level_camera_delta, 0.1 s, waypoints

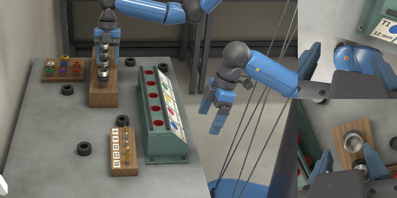R -131 767 1439, -1 97 -25, -100 -1 2, 58. L 209 749 1047, -24 97 -5, -21 0 98, 94. Base. Camera 947, 2 54 84, 100 -4 0

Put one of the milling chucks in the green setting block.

R487498485499491499500 L500500501
